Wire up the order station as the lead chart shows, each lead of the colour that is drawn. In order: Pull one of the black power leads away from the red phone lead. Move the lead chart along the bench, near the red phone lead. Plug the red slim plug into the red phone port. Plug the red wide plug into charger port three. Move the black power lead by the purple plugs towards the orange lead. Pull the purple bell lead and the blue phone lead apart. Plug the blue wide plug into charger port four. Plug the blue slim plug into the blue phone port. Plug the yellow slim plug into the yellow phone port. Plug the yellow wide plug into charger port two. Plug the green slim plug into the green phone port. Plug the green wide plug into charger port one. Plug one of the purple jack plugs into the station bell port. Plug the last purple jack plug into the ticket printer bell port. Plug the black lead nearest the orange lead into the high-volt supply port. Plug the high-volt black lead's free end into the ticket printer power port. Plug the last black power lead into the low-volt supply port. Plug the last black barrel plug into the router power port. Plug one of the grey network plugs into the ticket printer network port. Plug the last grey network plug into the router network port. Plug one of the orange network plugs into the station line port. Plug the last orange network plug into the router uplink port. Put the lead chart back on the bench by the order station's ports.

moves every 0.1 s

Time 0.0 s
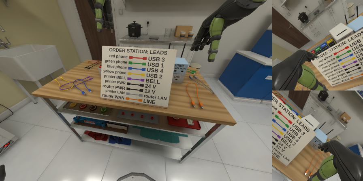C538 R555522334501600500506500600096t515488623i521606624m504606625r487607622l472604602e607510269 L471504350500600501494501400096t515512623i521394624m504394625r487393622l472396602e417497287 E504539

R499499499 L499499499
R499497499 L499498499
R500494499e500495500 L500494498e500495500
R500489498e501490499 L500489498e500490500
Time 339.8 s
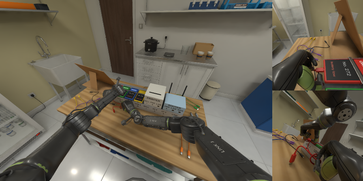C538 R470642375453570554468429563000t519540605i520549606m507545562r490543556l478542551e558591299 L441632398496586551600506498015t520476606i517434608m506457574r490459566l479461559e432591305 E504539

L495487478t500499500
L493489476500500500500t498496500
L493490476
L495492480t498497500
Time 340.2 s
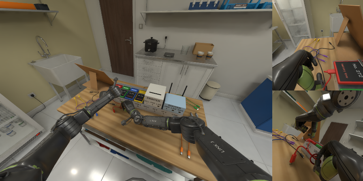C538 R470642375453570554468429563000t519540605i520549606m507545562r490543556l478542551e559591300 L438628388497586551600505498012t518473606i517434608m506457574r490459566l479461559e422594301 E504539

L496493485
L498496491
hold
L501498499
hold
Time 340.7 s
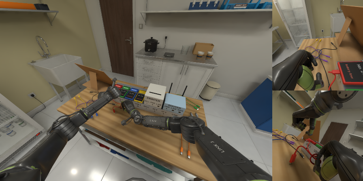C538 R470642375453570554468429563000t519540605i520549606m507545562r490543556l478542551e559591300 L437627385497586551600505498011t517472607i517434608m506457574r490459566l479461559e419595299 E504539

hold
hold
R499490498499496499500e502489506 L500489493
R497481498496491498500 L499479488
R495472498494487496500 L498474484498503500500e487491500
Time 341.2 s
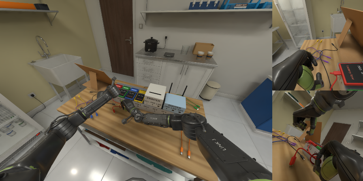C538 R469638374451572549463432563000t519540605i520549606m507545562r490543556l478542551e560586302 L436622383496586551600505498011t517472607i517434608m506457574r490459566l479461559e417594298 E504539

R492466497493483494500 L499473483494506500500t500504500i500497500
R490460496491480493500 L498479486489512500500
R490459496490480491500 L498487490484517500500t500503500
R491461496491482491500 L498493493482520500500
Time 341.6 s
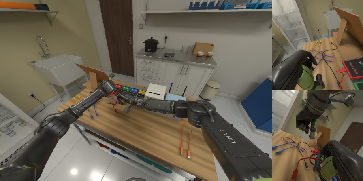C538 R465624373449582525439445557000t519540605i520549606m507545562r490543556l478542551e562571307 L436614377504593537598504480016t517475607i517431608m506457574r490459566l479461559e409589298 E504539

R491467495492485492500 L499497494481521499500
R494475496494489494500 L500499495481522499500
R496483497496492495500 L500499496482522499500
R499491497 L500501496483522499500
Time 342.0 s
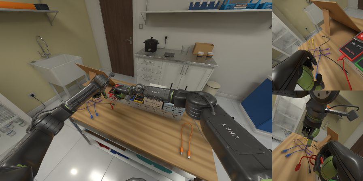C538 R462613371455589509425457550000t519540605i520549606m507545562r490543556l478542551e558562309 L436615374512599507586493450016t517475607i517431608m506457574r490459566l479461559e406585298 E504539

L501501496484523499500e496487504
L501501496484524498500
L500501496485525497500
R501498499 L501502495487525497500
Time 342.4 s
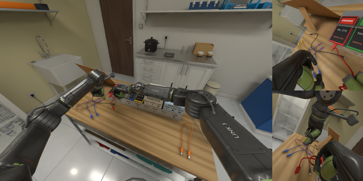C538 R462613371456589508424458550000t519540605i520549606m507545562r490543556l478542551e557562309 L436616372512597478563475426016t517475607i517431608m506457574r490459566l479461559e405580299 E504539

L501502495489525496500
L501501495490526495500
L501501494491527495500
L501502494492527494500
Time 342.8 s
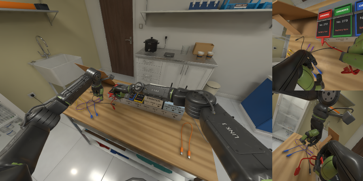C538 R462612371456589508424458550000t519540605i520549606m507545562r490543556l478542551e557562309 L435617369506591460528460413016t517475607i517431608m506457574r490459566l479461559e404578300 E504539

L501502494493526493500
L502501493495527493500
L502501493496527493500
L501502492497527492500
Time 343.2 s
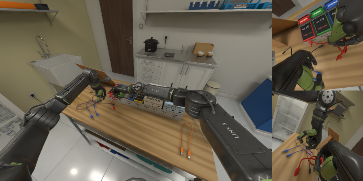C538 R462613371456589508424458550000t519540605i520549606m507545562r490543556l478542551e557562309 L435618367497587451488451414016t517475607i517431608m506457574r490459566l479461559e404578300 E504539

L501502492499527491500
L501502492501527491500
L501501491503527491500
L501500491504527490500
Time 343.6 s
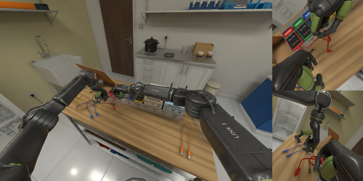C538 R462613371456589508424458550000t519540605i520549606m507545562r490543556l478542551e558562309 L435619364489589455448456427016t517475607i517431608m506457574r490459566l479461559e403579298 E504539

L500501491505526489500
L500501491506525489500
L500501491508525490500
L500501490510525490500
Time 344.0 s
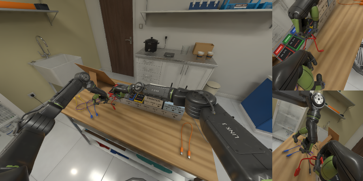C538 R462612371456589508424458550000t519540605i520549606m507545562r490543556l478542551e558562309 L435620361488594469418473450016t517475607i517431608m506457574r490459566l479461559e400582295 E504539

L500501489511524489500e490505490
L500501490512523489500
L499502490514522490500
L499502490516522489500
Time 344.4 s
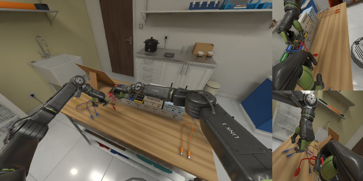C538 R462613371456589508424458550000t519540605i520549606m507545562r490543556l478542551e558562309 L435622358496599491402494479016t517475607i517431608m506457574r490459566l479461559e395585289 E504539

L499501489516521489500
L499502489517519490500
L499503490519518490500
L499503490520518490500
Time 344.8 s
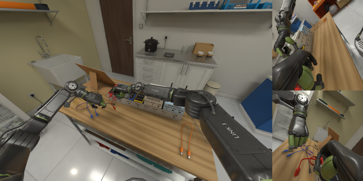C538 R462613371456589508424458550000t519540605i520549606m507545562r490543556l478542551e558562309 L435623355512598517401511509016t517475607i517431608m506457574r490459566l479461559e390589281 E504539

L498503489521517491500
L499503489522516491500
L499503490523514492500
L499504490525513492500
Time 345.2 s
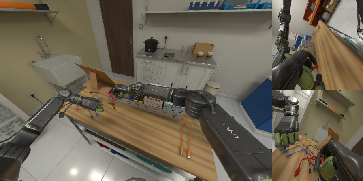C538 R462613371456589508424458550000t519540605i520549606m507545562r490543556l478542551e558562309 L435624352531585543408515537016t517475607i517431608m506457574r490459566l479461559e386594271 E504539

L499505490525512492500
L499505491525511492500
L501505494525511493500
L504504497523510493500e506513491
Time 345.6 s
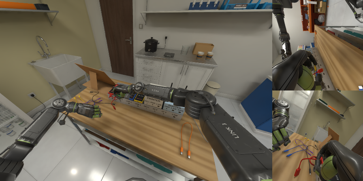C538 R462613372456589508424458550000t519540605i520549606m507545562r490543556l478542551e558562309 L434626350548560564417507556016t517475607i517431608m506457574r490459566l479461559e385600261 E504539

L507503501520509494500
L510502508512505497500
L512500511504502499500
L508499508
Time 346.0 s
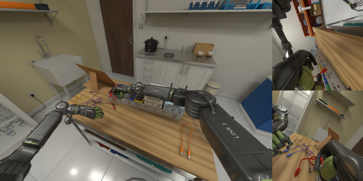C538 R462612372456589508424458550000t519540605i520549606m507545562r490543556l478542551e558562309 L438627353557544569423500563016t517475607i517431608m506457574r490459566l479461559e389604263 E504539

hold
hold
hold
hold
